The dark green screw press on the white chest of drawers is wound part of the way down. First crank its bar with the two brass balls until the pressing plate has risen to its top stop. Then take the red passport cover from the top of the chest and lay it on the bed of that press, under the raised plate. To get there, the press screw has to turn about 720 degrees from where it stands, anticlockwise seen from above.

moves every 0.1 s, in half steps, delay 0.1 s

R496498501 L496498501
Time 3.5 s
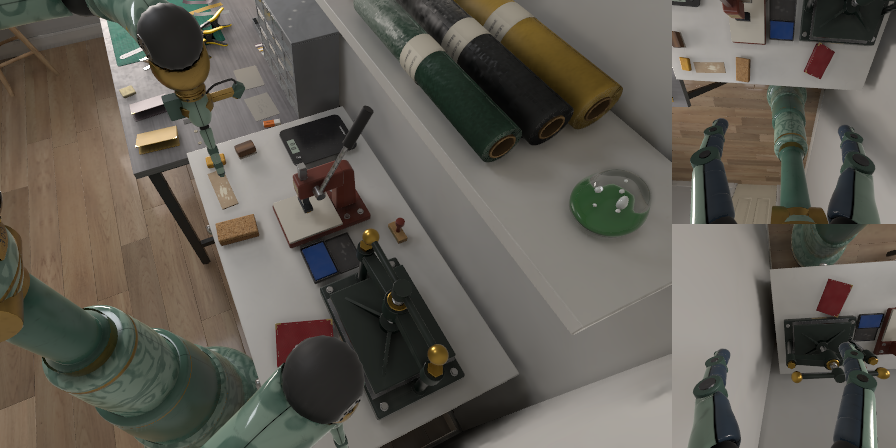C557 R503631268500600500460500592083t500451596i500549597e452593231 L460610354500600500540500408083t500550596i500451597e415573398

R497498503
R497498514507496498500
R498496531518492496500e503500503
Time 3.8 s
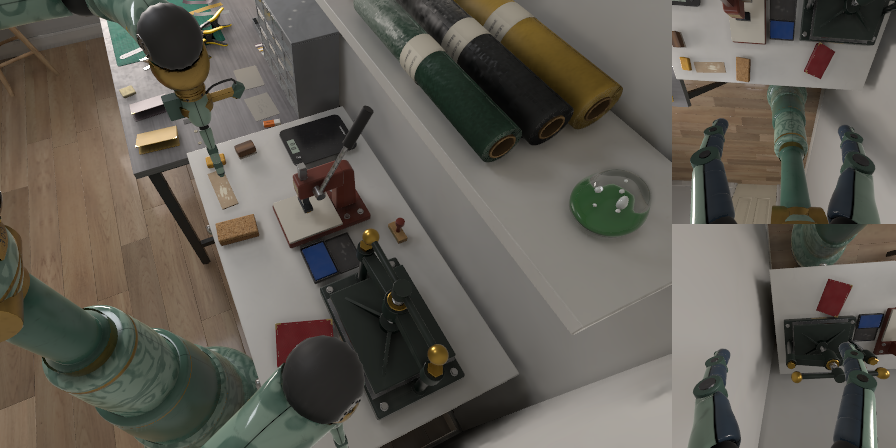C557 R503631269500600501460499592083t500450596i500549597e452593231 L460610354500600500540500408083t500550596i500451597e415573398

R500492549527490495500e505498504
R500486566539486492500e506500506
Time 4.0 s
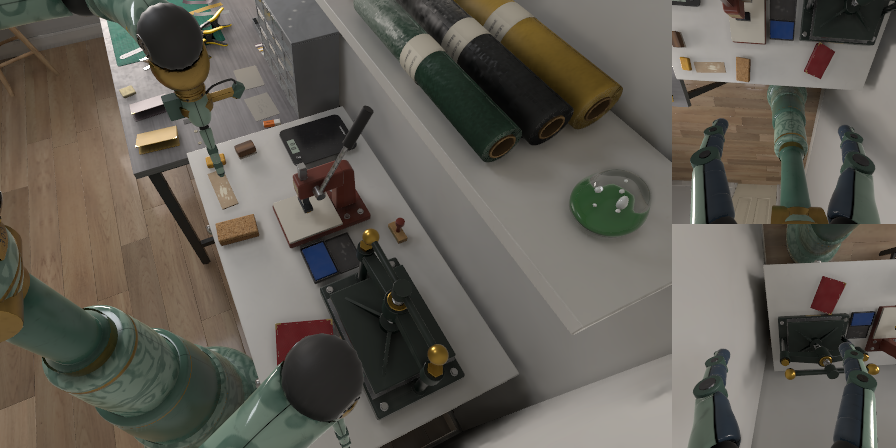C557 R503630273501600509457492590083t500450596i500549597e452593231 L460610354500600500540500408083t500550596i500451597e415573398

R500476585550484490500e506500508
R498464599562484487500e506500508
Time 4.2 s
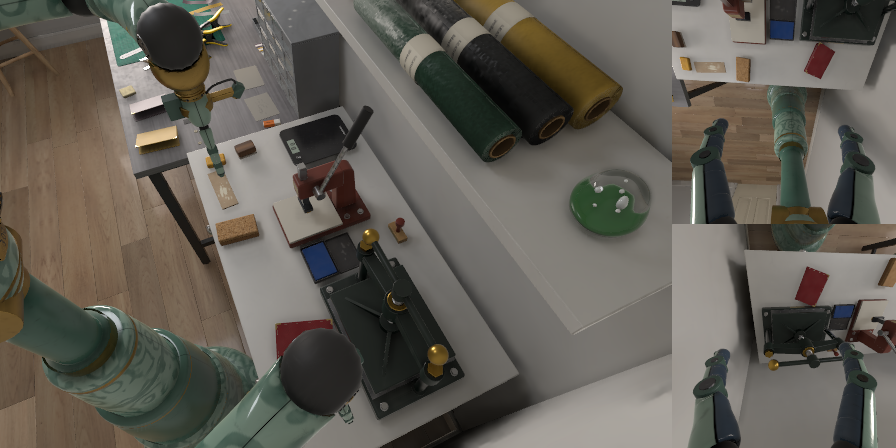C557 R504629282504597526451479585083t500450596i500549597e453593231 L460610354500600500540500408083t500550596i500451597e415573398

R497448607568486486500e506500508
R497428607575490486500e507500509
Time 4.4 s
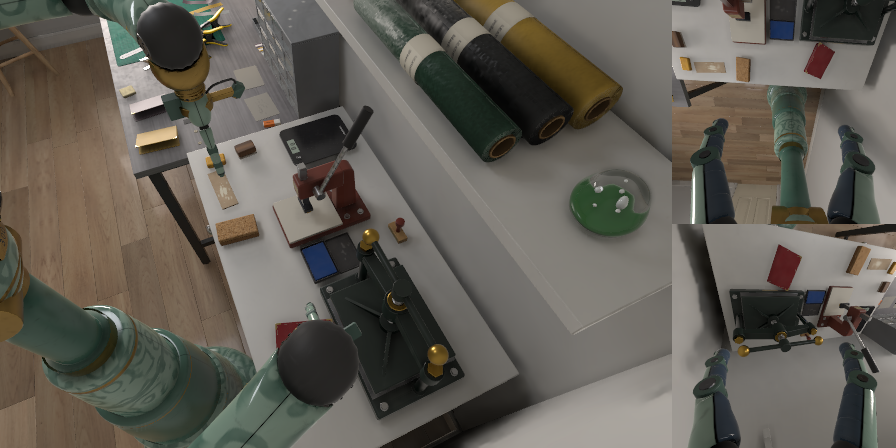C557 R504624294506587549445462574083t500450596i500549597e453592232 L460610354500600500540500408083t500550596i500451597e415573398

R500410604581498486500e507500509
R504396592585506487500e507500509
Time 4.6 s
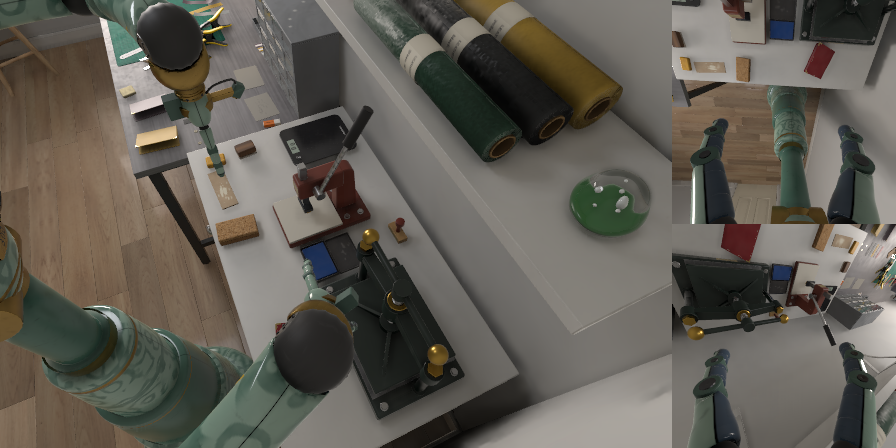C557 R504615306508569572440445559083t500450596i500549597e454592232 L460610354500600500540500408083t500550596i500451597e415573398

R510386575585516492500e507498509
R519382555582526497500e509498510
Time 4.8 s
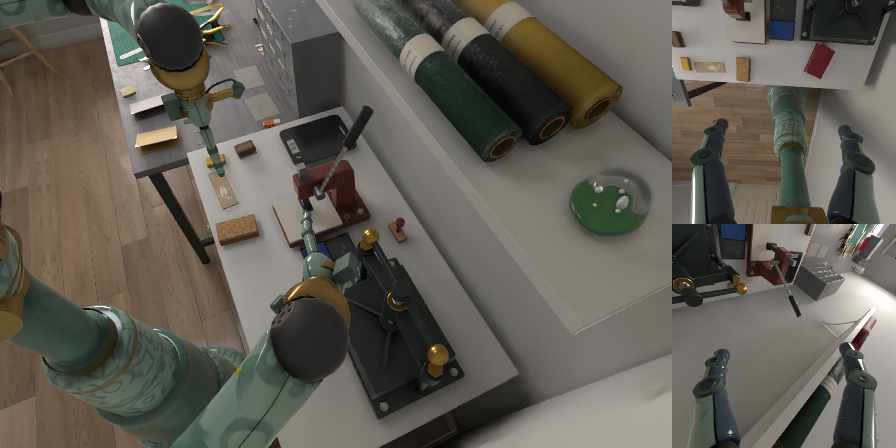C557 R505603316513541590440431540083t500450596i500549597e454592233 L460610354500600500540500408083t500550596i500451597e415573398

R531388532577536503500e507500509
R541402510571544510500e509500511
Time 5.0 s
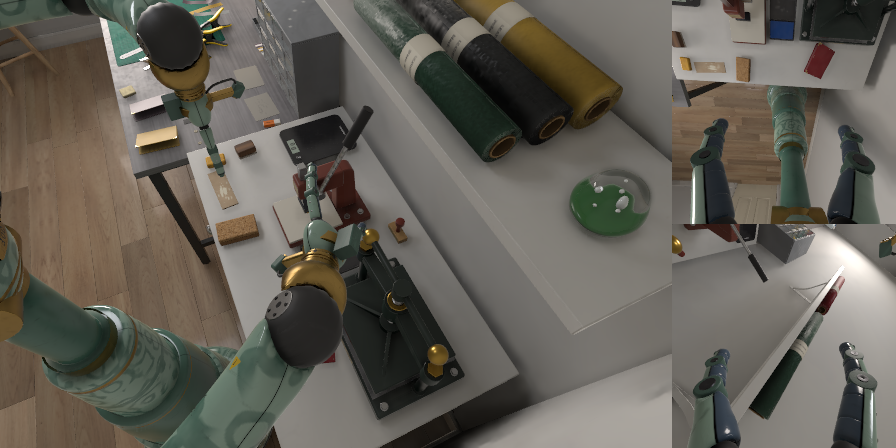C557 R508589321524512596443421524083t500450596i500549597e455591234 L460610354500600500540500408083t500550596i500451597e415573398

R548424491560548517500e507500511
R552448478548552525500
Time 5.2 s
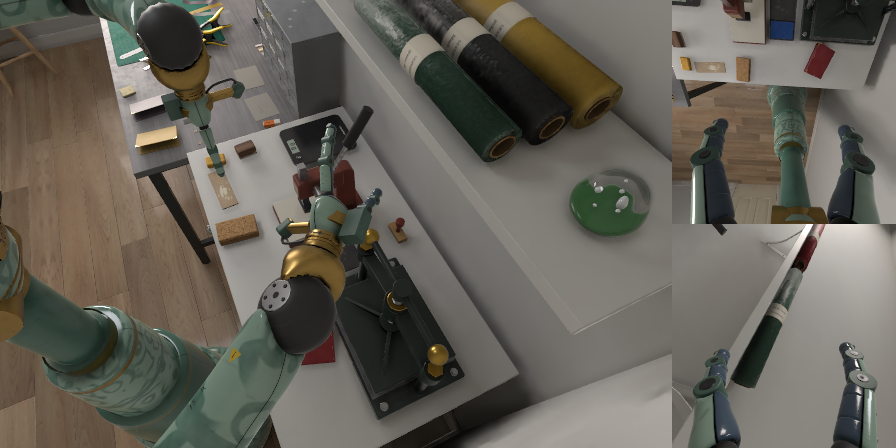C557 R514579321540490591451414512083t500450596i500549597e456591234 L460610354500600500540500408083t500550596i500451597e415573398

R551476469538552532500e507500511
R546498465526550534500e507502511
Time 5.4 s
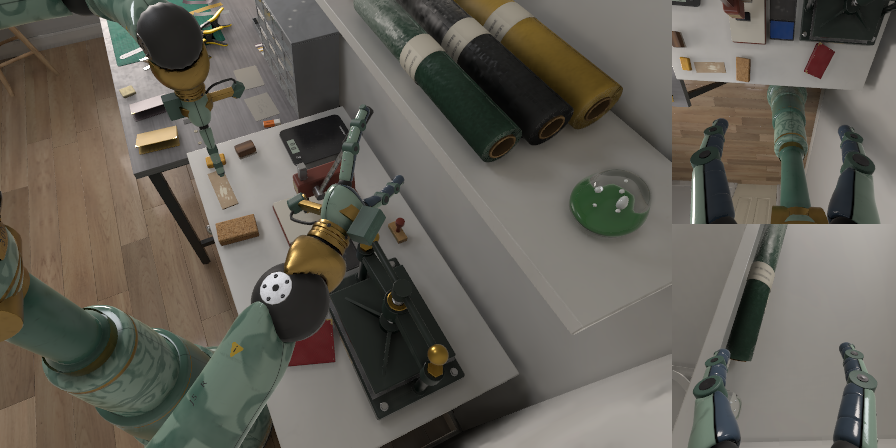C557 R521575318559481579463407506083t500450596i500549597e456590235 L460610354500600500540500408083t500550596i500451597e415573398

R537516466517546538500e507500509
R526528469510542539500e507498509
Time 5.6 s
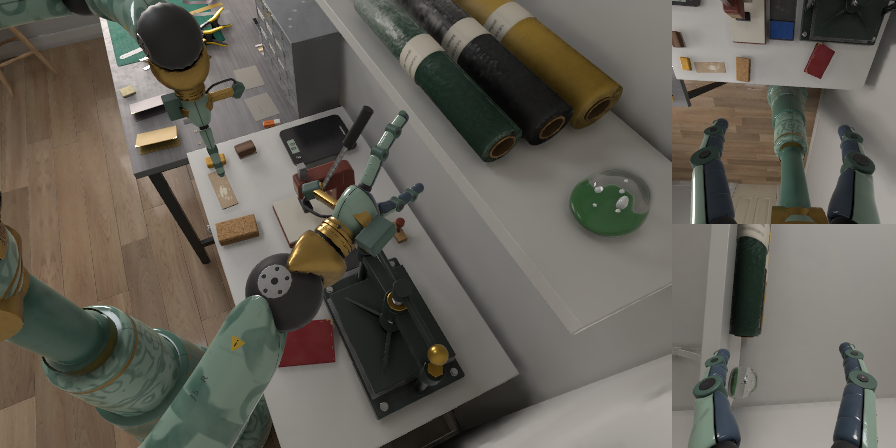C557 R526576314575485565477403504083t500450596i500549597e457590235 L460610354500600500540500408083t500550596i500451597e415573398

R516536472502536537500e506498508
R508536477500528532500e506498508
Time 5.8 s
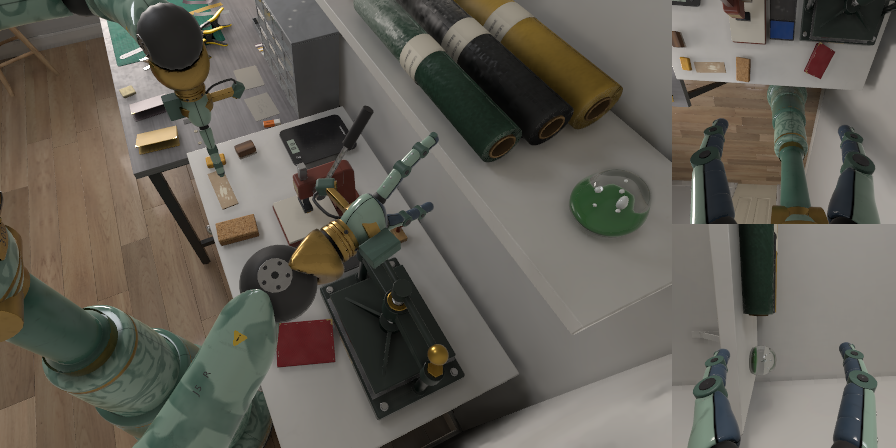C557 R529580311585495552492400503083t500450596i500549597e457590236 L460610354500600500540500408083t500550596i500451597e415573398

R502530482497520527500e504500506
R498524487497514520500e504500506
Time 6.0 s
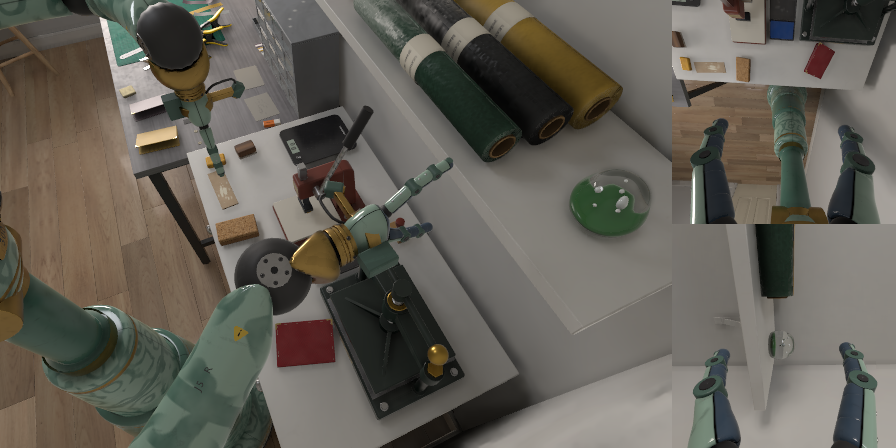C557 R530584308590505544504400504083t500450596i500549597e458590236 L460610354500600500540500408083t500550596i500451597e415573398

R496516492497510514500
hold
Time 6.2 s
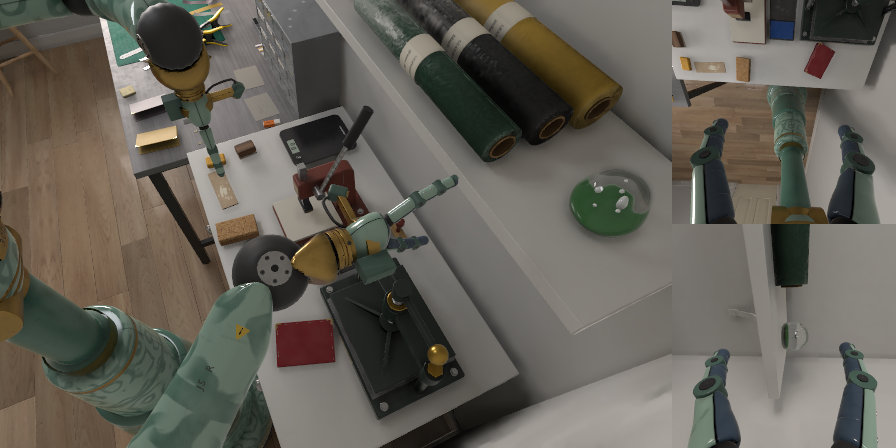C557 R530587307591512540511401505083t500450596i500549597e458590236 L460610354500600500540500408083t500550596i500451597e415573398

R496500499
hold
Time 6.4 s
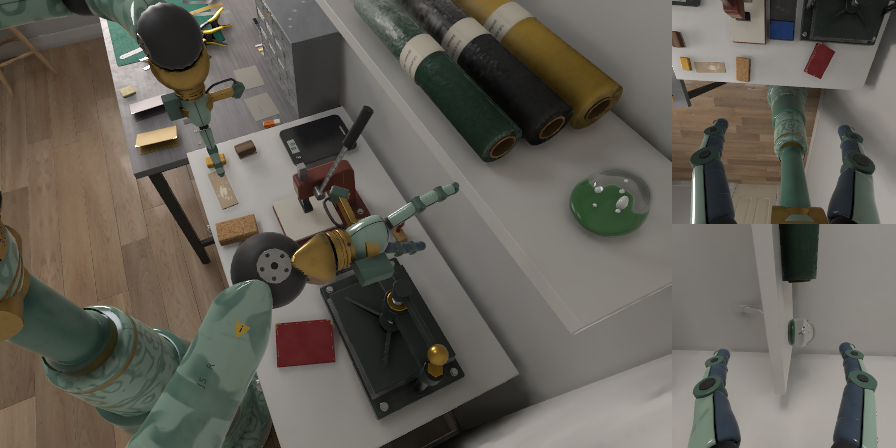C557 R530587306591514539513401506083t500450596i500549597e458590236 L460610354500600500540500408083t500550596i500451597e415573398

hold
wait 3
R493496502
